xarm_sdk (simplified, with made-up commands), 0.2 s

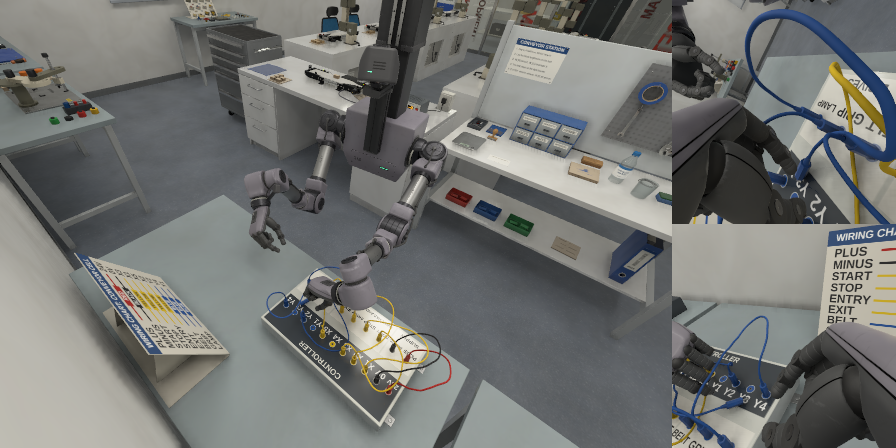R 608 -68 195, -8 70 -71, 100 6 -5, 11, tips 15 28 124, 22 65 126, 5 43 74, -11 40 66, -27 37 59. L 671 124 107, 28 -27 -92, 43 89 -13, 11, tips 15 -28 125, 22 -65 126, 5 -44 74, -11 -40 66, -27 -38 59. Base. Camera 1106 406 936, -64 -35 -68, -52 85 6
right.set_servo_cartesian([607.8, -67.7, 194.5, -176.0, -44.7, 90.5])
right.set_gripper_position(99)
right.move_thumb(14.8, 27.9, 124.4)
right.move_index(22.0, 65.0, 126.0)
right.move_middle(5.0, 43.3, 74.0)
right.move_ring(-11.3, 40.0, 65.8)
right.move_little(-27.0, 37.3, 59.4)
left.set_servo_cartesian([671.2, 123.6, 107.1, -171.8, 21.4, 157.4])
left.set_gripper_position(100)
left.move_thumb(15.0, -28.1, 124.5)
left.move_index(22.0, -64.7, 125.7)
left.move_middle(5.0, -44.0, 74.3)
left.move_ring(-11.3, -40.3, 66.4)
left.move_little(-27.0, -37.5, 59.2)
base.move(0.0, 0.0, 0.0)

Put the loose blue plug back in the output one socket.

right.set_servo_cartesian([608.6, -64.5, 175.4, -173.0, -44.6, 90.9])
right.move_thumb(14.0, 28.0, 124.5)
right.move_index(22.1, 64.9, 126.0)
right.move_middle(5.0, 43.3, 74.1)
right.move_ring(-11.3, 39.9, 65.9)
right.move_little(-27.0, 37.3, 59.5)
left.set_servo_cartesian([666.7, 95.7, 101.1, -171.7, 21.5, 157.1])
left.move_thumb(15.0, -27.8, 124.6)
left.move_index(22.2, -65.4, 125.8)
left.move_middle(5.0, -44.1, 74.3)
left.move_ring(-11.3, -40.6, 66.0)
left.move_little(-27.0, -37.6, 59.2)
base.move(0.0, 0.1, 0.0)
